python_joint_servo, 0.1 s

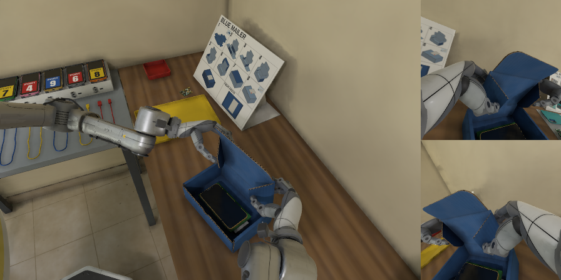R joints 45 58 -57 103 92 -10 39, 689 -127 158, -3 87 -49, 97 15 20, 41, tips 14 21 133, 25 79 135, 7 79 135, -12 80 131. L joints 31 39 -48 110 7 -31 105, 666 35 160, 22 -84 -49, -97 -13 -20, 41, tips 14 -22 134, 25 -79 135, 6 -78 135, -11 -79 132. Torso joints 707. Base. Camera 372 -407 795, 34 59 -74, 86 -50 -1
right.servo_j([0.789, 1.021, -0.989, 1.804, 1.598, -0.183, 0.683])
right.gripper.move(0.041)
right.move_thumb(0.014, 0.021, 0.133)
right.move_index(0.025, 0.079, 0.135)
right.move_middle(0.007, 0.079, 0.135)
right.move_ring(-0.012, 0.080, 0.131)
left.servo_j([0.538, 0.680, -0.841, 1.916, 0.124, -0.539, 1.840])
left.gripper.move(0.041)
left.move_thumb(0.014, -0.022, 0.134)
left.move_index(0.025, -0.079, 0.135)
left.move_middle(0.006, -0.078, 0.135)
left.move_ring(-0.011, -0.079, 0.132)
torso.move(0.707)
base.move(0.000, 0.000, 0.000)

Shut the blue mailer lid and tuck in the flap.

right.servo_j([0.793, 1.001, -0.997, 1.797, 1.526, -0.180, 0.749])
right.gripper.move(0.037)
right.move_thumb(0.014, 0.020, 0.134)
right.move_index(0.025, 0.074, 0.135)
right.move_middle(0.007, 0.075, 0.135)
right.move_ring(-0.012, 0.074, 0.131)
left.servo_j([0.552, 0.663, -0.844, 1.894, 0.125, -0.539, 1.836])
left.gripper.move(0.036)
left.move_thumb(0.014, -0.023, 0.134)
left.move_index(0.025, -0.075, 0.136)
left.move_middle(0.006, -0.073, 0.135)
left.move_ring(-0.011, -0.073, 0.132)
